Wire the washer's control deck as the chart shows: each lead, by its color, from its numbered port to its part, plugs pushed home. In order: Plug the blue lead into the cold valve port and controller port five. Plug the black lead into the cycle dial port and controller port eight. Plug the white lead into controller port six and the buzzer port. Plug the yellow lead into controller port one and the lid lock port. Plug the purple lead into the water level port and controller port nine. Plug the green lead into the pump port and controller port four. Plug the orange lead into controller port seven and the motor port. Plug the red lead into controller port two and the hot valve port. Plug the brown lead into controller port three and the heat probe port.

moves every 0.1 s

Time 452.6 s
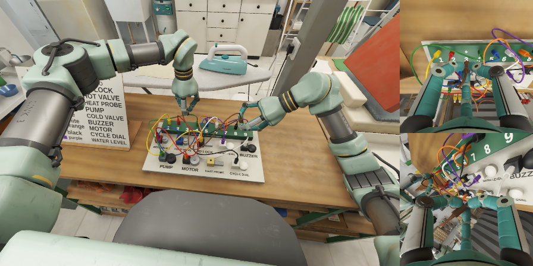C551 R534608342430571508525535410011t500484632i511505631m488506632e605600283 L485615368500600499592500539007t500512646i510494646m491494646e427549327

L499519499
L499510499
hold
hold
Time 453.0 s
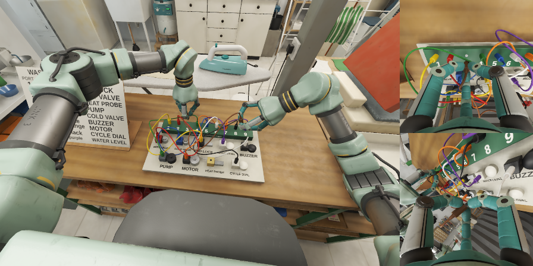C551 R534608343430571509525535410011t500484632i511505631m488506632e605600283 L485620368500600500592500539007t500512646i510494646m491494646e428552328

hold
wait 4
L500503499501500501500
L500507498
L501514498502500502500
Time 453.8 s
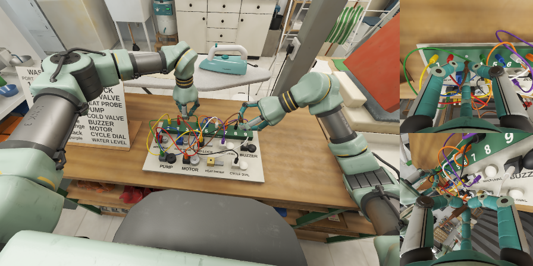C551 R534608343430571509525535410011t500484632i511505631m488506632e605600283 L485621368500600500592500539007t500512646i510494646m491494646e428553328

L500518498502500502500
L500520498
Ri499500500m505493495 L500519499
L500517499
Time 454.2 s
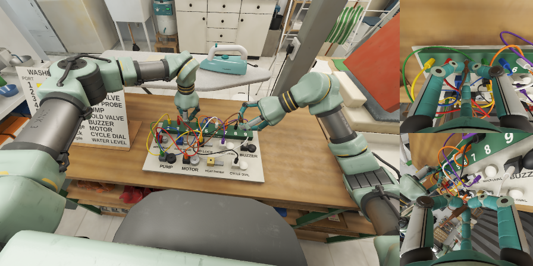C551 R534608343430571509525535410011t500484632i511505631m489506632e605600283 L485627368498600502592501539007t500512646i510494646m491494646e429556328

L499515499
L499513499
L499513499
R500500500
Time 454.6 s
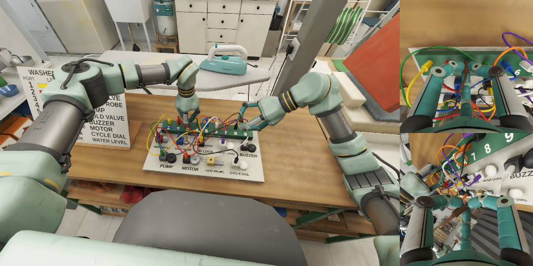C551 R534608343430571509525536410011t500485632i511506631m489506632e605600284 L485630369498600503592501539007t500511646i509493646m491494646e429558329

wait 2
Lt500475484i471519475m529518475
L500505499t500483489i478514483m521514483
L500504499t500498497i495504495m505504495
L499503499t500509500i508497500m493497500
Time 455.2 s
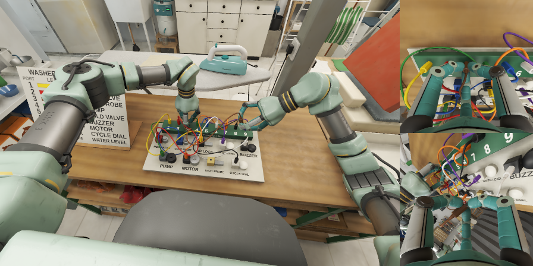C551 R534608343430571509525536410011t500485632i511506631m489506632e605600284 L485631369498600502592501539008t500512645i510493645m490493645e430558329

L499502498t500510501i510496501m491496501
L500500498t500511502i510496502m490496502
L500497498t500508502i505498501m492496502
L500495498t500506501i501500500
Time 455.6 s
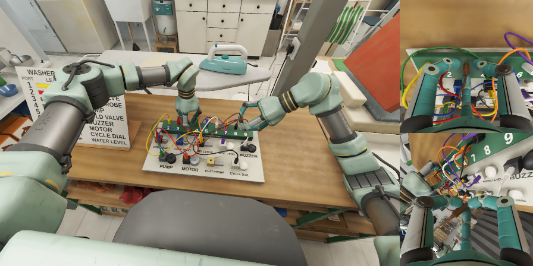C551 R534608343430571509525535410011t500485632i511506631m489506632e605600283 L485631368498600502592501539028t500522646i519489646m481489646e429559328

L499490498
L500483498t500506500i502498500m495497500
L500470499i502498500
L501459498
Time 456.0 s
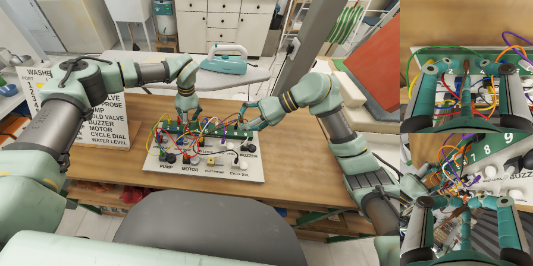C551 R534608342430571509525535410011t500485632i511506631m489506632e605600283 L485627368498600502592501539037t500528647i521488646m476486647e429556328

L505450494500503496500
L512447488499506491500t500500501m500500501
L524449480499513481500t500498500m502501500
L534454472498518473500t500496500m503502500e478505495
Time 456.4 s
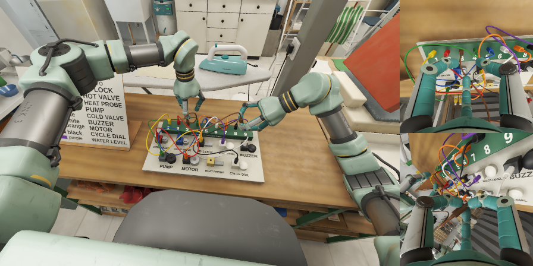C551 R534608343430571509525536410011t500485632i511506631m488506632e605600283 L489611365507600501594493534039t500529647i521487646m475486647e425547327

L544459465500522466500m503502499e474521494
L548463462502524462500e475532493
L549466461504523461500e480539493
L547469462506521462500
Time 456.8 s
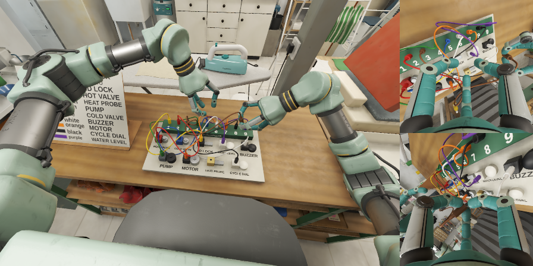C551 R534608343430571509525535410011t500485632i511506631m488506632e605600283 L506597353545589496589455508034t500525647i521487646m478488646e417554325

L538475469506516469500
L527481477505511477500
L515489487503506486500
hold
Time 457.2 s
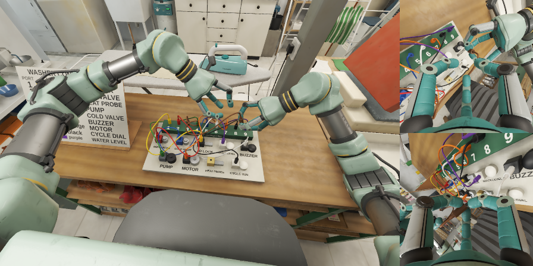C551 R534608343430571509525535410011t500485632i511506631m488506632e605600283 L517590345569572492572431492034t500525647i521487646m478488646e414565323

L502498497
hold
hold
L500499499
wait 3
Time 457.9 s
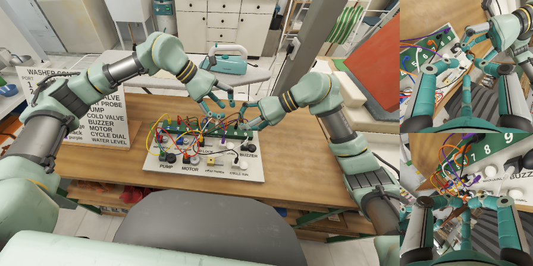C551 R534608343430571509525535410011t500485632i511506631m488506632e605600283 L518590345570571492570429491034t500525647i521487646m478488646e414566323

hold
L500499498
hold
Ri500501501
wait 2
L505498498501500506500
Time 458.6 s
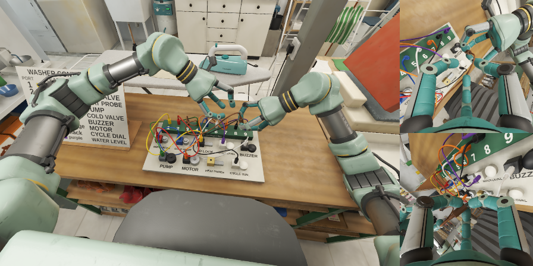C551 R534608343430571509525535410012t500485632i511507632m489506632e605600283 L518590344570571492570429491034t500525647i521487646m478488646e414566323

L511497497502500513500
L522496496503500524500
Ri499499499 L530498495504499532500
L533503495504499533500
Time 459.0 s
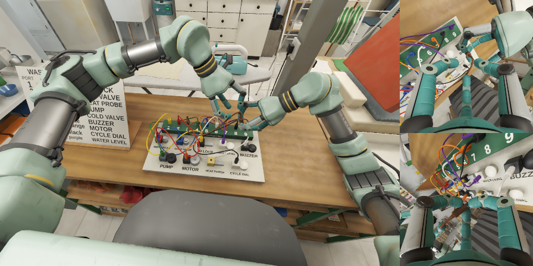C551 R534608343430571509525535410012t500485632i511506632m489506632e605600283 L525590344549587494587451490034t500525647i521487646m478487646e427554327

L530510495504499529500t500497500i498502500m503501500
L521518496503499519500t500494498i494504498m506503498
L514523497t500496500i498502500m503501500
L507522498t500496500i497502500m504503500
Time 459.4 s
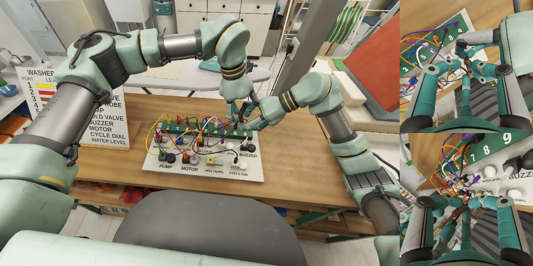C551 R534608343430571509525535410011t500485632i511506632m489506632e604600283 L531596343529596497595471489026t500520646i518490646m481488646e445544329

L504518498501500501500t500497501i498501501
L503513498t500496500i497502500m504503500
L503508497t500495500i496502500m504503500
Lt500495500i496502500m504503500
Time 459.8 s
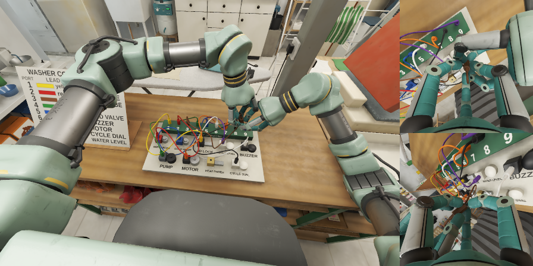C551 R534609343429570509524535410011t500485632i511506632m489507632e605601283 L533601343528596498595472489018t500515647i514491646m484490647e447547329

Lt500501500i497503500m504504500
L500500499i497503500m504504500
L499500499500500499500i496504500m505505499
L500499499m505505499
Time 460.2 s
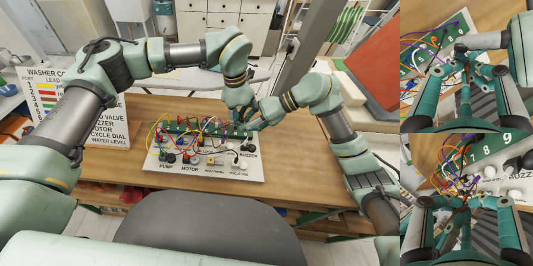C551 R534608343430571509524535410011t500485632i511506632m489507631e605600283 L533601343528596498595472489014t500517647i510492647m488491647e448547329

Li496504500m505505499
Li501501500m505505499
Lm506506499
R497498499 Lm506506499
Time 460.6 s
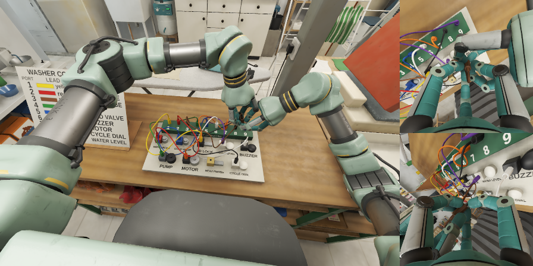C551 R534608343430571509524535410011t500485632i511506632m489507631e605600283 L533601343528596498595472489011t500518647i510492647m492492648e448547329

Lm506506499
Lt500489495i488509493m512510491
Lt500480490i476516483m523517480
Lt500473483i468520472m531521469
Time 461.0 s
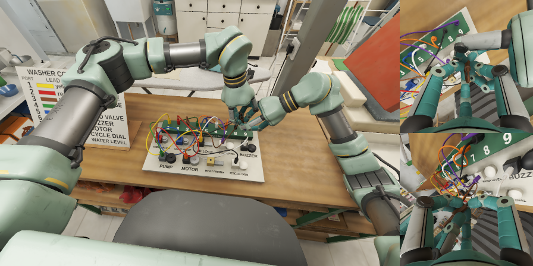C551 R534608343430571509524535410011t500485632i511506632m489507631e605600283 L533601343528596498595472489007t500516646i509494646m494494647e448547329

Lt500474484i469519473m531521470
Rt500505497m504495497
Rt500502499m502497499 Lt500475485i469519474m530520471
Rt500499500i501500500m499500500
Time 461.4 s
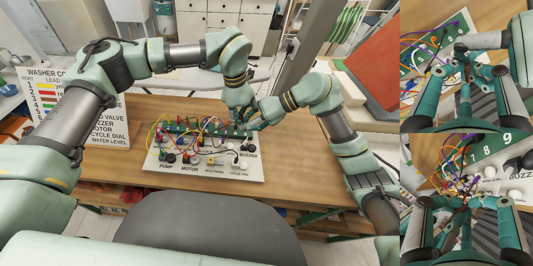C551 R534608343430571509524535410012t500484632i511506632m489507631e605600283 L533601343528596498595472489006t500515646i509494646m495494647e448547329

Rt500498500i502501500m498500500
Rt500497500i503502500m497501500
Rt500496500i504502500m496501500
Rt500491502i508505501m491504501
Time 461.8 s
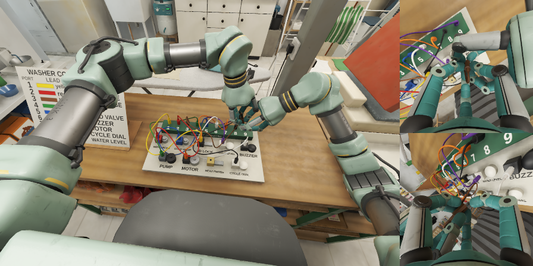C551 R534608343430571509525535410019t500480632i515508632m486509631e605600283 L533601343528596498595472489006t500515646i509494646m495494647e448547329

Rt500490502m489505501
Rt500491501i505504501m490505501
Rt500497499i503502500
Rt500502499m499500500
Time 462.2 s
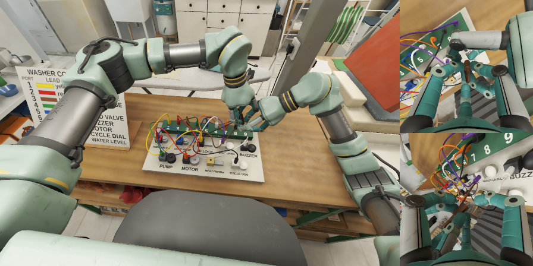C551 R534608343429570509525536410038t500471633i521512632m476514632e605600283 L533601343528596498595471489006t500515646i509494646m495494647e447548329

Rt500504499m502499500
Rt500503500
hold
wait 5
R501499499
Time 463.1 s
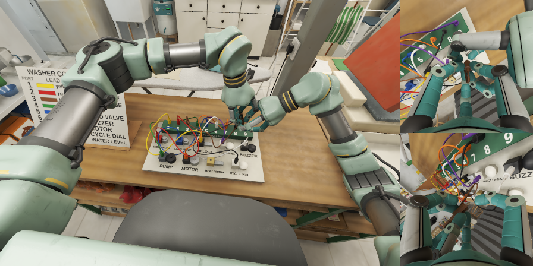C551 R534608343429570509525536410035t500475633i522513632m478513632e605600283 L533601343529596498595471489006t500515646i509494646m495495647e447548329

R504498498
R512497497 L497499497500500501500
R522495496 L493500494500500502500
R535492495e518490489 L482503485501500506500
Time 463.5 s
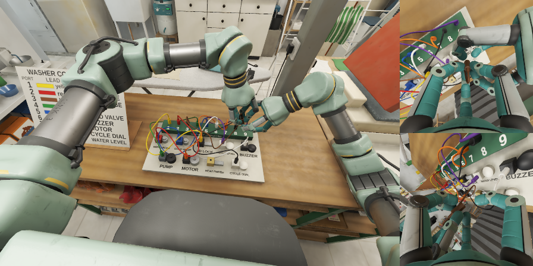C551 R538608342430571508525536410035t500475633i522513632m478513632e607599282 L533601342528596498595472489006t500515646i509494646m495495647e447547329

R546489494500500498500e524485487 L470505475501500510500
R553485492499500493500 L457509464501500515500
R557482491498500485500 L448513457501501518500
R556480492497500476500 L450519459501501517500
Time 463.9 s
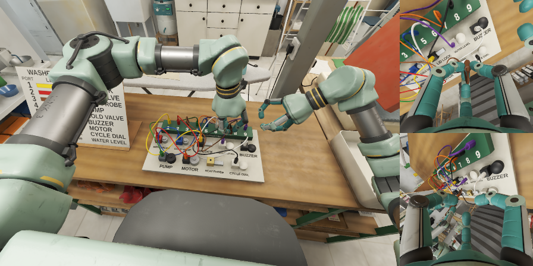C551 R554604340434575508527533410035t500475633i522513632m478513632e616592277 L520604332514599499598486489006t500515646i509494646m495495647e442544329

R551482493496500469500 L458524467501501514500
R541485494496500470500 L473530478500500509500
R530489495497500475500 L485533488500500505500t500478487i473517479m527517476
R518493497498500484500 L494529495t500482491i478514484m523515482
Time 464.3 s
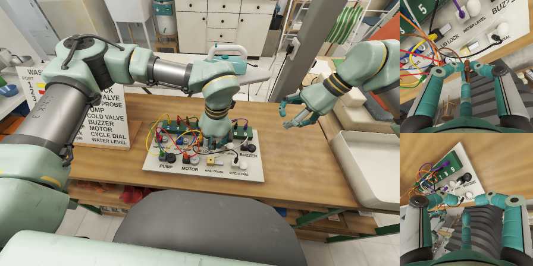C551 R571600338462592505535519408035t500475633i522513632m478513632e623574279 L509614324501600500599499488006t500515646i509494646m494495647e439546329

R509496498499500491500 L498522498500500501500
L499513498
Lt500481490m523515481
hold
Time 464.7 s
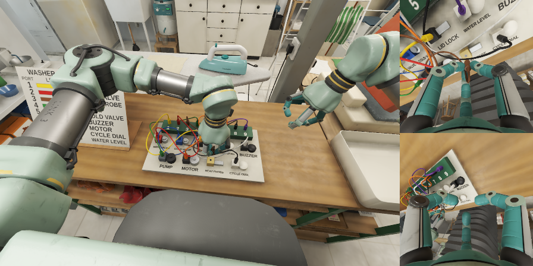C551 R574599338469595504537515408035t500475633i522513632m478513632e624570279 L509620323500600500599500488007t500516646i509494646m494495647e440549329

L499499499
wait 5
R498499498 L498498499
hold
hold
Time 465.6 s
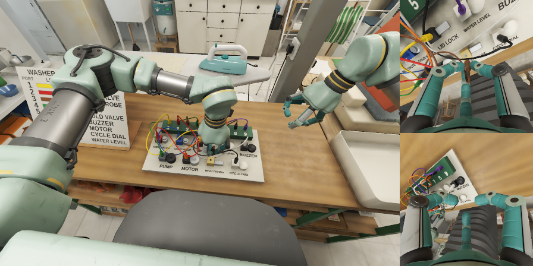C551 R573599338469595504537515408035t500475633i522513632m478513632e624571280 L509620323500600500599500488007t500516646i509494646m494495647e440549329

R498498499
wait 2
L498502500e498508501
L497506500500500499500e496511500
L497512500500500498500
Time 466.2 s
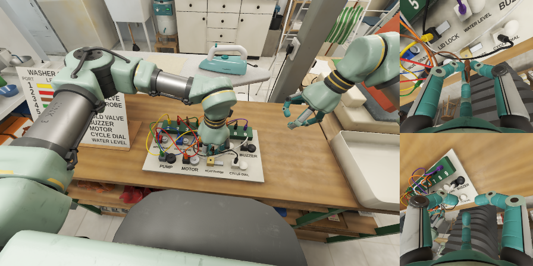C551 R573600338469595504537515408035t500475633i522513632m478513632e624571280 L508621324500600500599500488007t500516646i509494646m494495647e439552329

L497515500
L497515499501500498500
L496512498
L496507495
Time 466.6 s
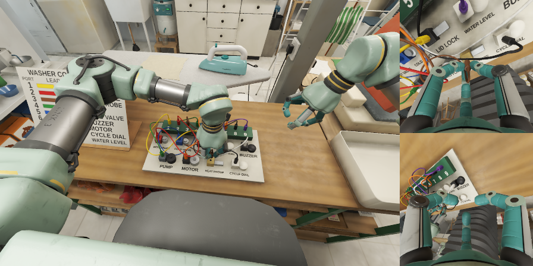C551 R573600338469595504537515408035t500475633i522513632m478513632e624571280 L508626324502600500599498488007t500516646i509494646m494495647e437555329

L495503492
L495499492
L496497493
L499496498
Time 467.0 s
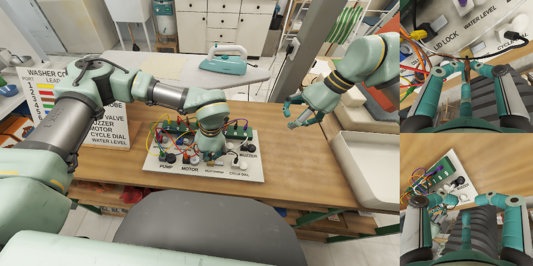C551 R573600338469595504537515408035t500475633i522513632m478513632e624571280 L506627322502600501599498488007t500516646i509494646m494495647e436556329

L501496503
L503499506
L502503505
L501508503
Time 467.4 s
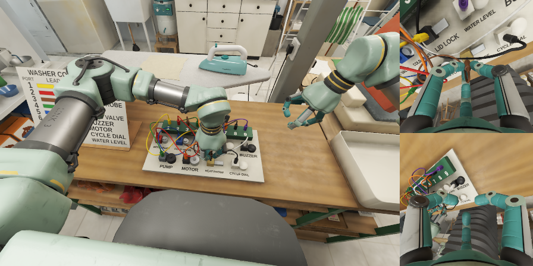C551 R573600338469595504537515408035t500475633i522513632m478513632e624571280 L507627323502600500599498488007t500516646i509494646m494495647e437556329

L500511501
L499512500
L499511499
L499511499t500479488i475516481m526516478
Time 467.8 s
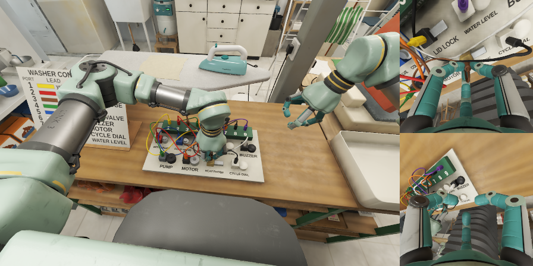C551 R573600338469595504537516408035t500475633i522513632m478513632e624571280 L508630324502600501599498488006t500516646i509494646m494495647e437558329

L499510499t500476486i472517477m528518475
Lt500474484i470519474m530519471
L498509499m530519472
Lt500475485
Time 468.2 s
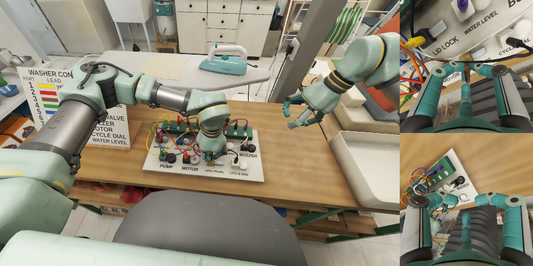C551 R573600338469595504537515408035t500475633i522513632m478513632e624571280 L508630324503600501599497488006t500515646i508494645m494495646e438558330

hold
L498508499
hold
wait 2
L499506500
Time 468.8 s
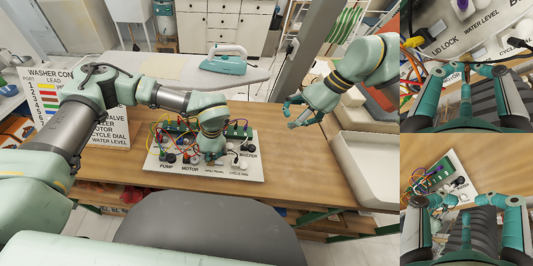C551 R573600338469595504537516408035t500475633i522513632m478513632e624571280 L508631324503600501599498488006t500515646i508494645m494495646e438559330

L499508500
L499510500
L499511500
hold
L499511500
